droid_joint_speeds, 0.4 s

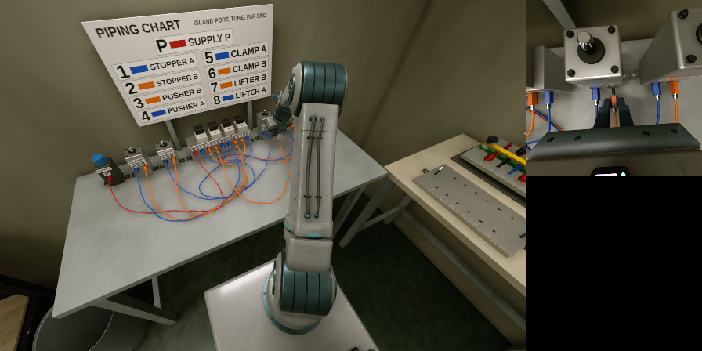R joints 30 39 7 89 11 30 -35, 666 -237 59, 40 0 -91, 2 -100 0, 14. Torso joints 480. Base. Head -24 49. Camera -6 118 638, 60 -27 -76, -41 -91 0

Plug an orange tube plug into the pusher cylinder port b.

[-0.03, 0.04, -0.02, -0.08, -0.01, 0.03, 0.03, 1.00, 0.000, 0.000, 0.000, 0.000, 0.00, 0.00]
